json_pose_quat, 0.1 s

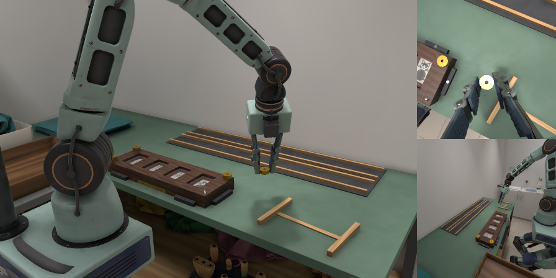R 445 -161 108, 25 18 -95, 63 -77 2, 26. Base. Camera -336 -601 512, 73 58 -35, 61 -79 -3
{"arm": {"position": [0.445, -0.161, 0.108], "rotation": [0.044, -0.929, -0.334, -0.153], "gripper": 0.026}, "base": [0.000, 0.000, 0.000]}

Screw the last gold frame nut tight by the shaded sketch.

{"arm": {"position": [0.408, -0.120, 0.108], "rotation": [0.061, -0.897, -0.413, -0.146], "gripper": 0.018}}
